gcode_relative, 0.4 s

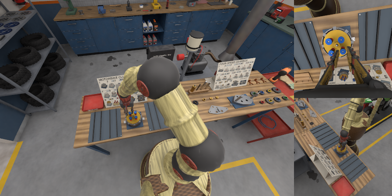R 466 241 125, 0 0 -100, 10 99 0, 27. Base. Camera 47 181 925, 55 -11 -83, -20 -98 0

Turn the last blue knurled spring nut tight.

G91 G1 X-1.2 Y-0.7 Z-5.4 A-0.1 B0.2 C0.2 S27.1
